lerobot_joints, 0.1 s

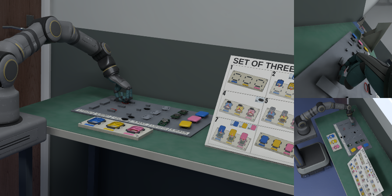R joints -6 63 -16 54 -25 67 102, 607 -120 -1, 0 0 -100, -5 -100 0, 0, tips 15 33 90, 16 43 91, 6 37 59. Torso joints 484. Base. Camera -993 -1041 503, 86 44 -25, 47 -88 6
{"j1.pos": -6.2, "j2.pos": 62.8, "j3.pos": -16.0, "j4.pos": 54.4, "j5.pos": -24.7, "j6.pos": 66.8, "j7.pos": 101.8, "grip.pos": 0, "thumb_x.pos": 15.2, "thumb_y.pos": 32.8, "thumb_z.pos": 90.0, "index_x.pos": 16.0, "index_y.pos": 43.1, "index_z.pos": 91.3, "middle_x.pos": 5.6, "middle_y.pos": 36.7, "middle_z.pos": 59.3, "t1.pos": 484.3, "forward.pos": 0.0, "left.pos": 0.0, "turn_left.pos": 0.0}

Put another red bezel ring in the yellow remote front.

{"j1.pos": -6.1, "j2.pos": 62.7, "j3.pos": -16.0, "j4.pos": 54.3, "j5.pos": -24.7, "j6.pos": 66.8, "j7.pos": 101.7, "grip.pos": 0, "thumb_x.pos": 15.6, "thumb_y.pos": 36.2, "thumb_z.pos": 88.0, "index_x.pos": 16.7, "index_y.pos": 40.6, "index_z.pos": 89.9, "middle_x.pos": 5.5, "middle_y.pos": 36.7, "middle_z.pos": 56.6, "t1.pos": 484.4, "forward.pos": 0.0, "left.pos": 0.0, "turn_left.pos": 0.0}
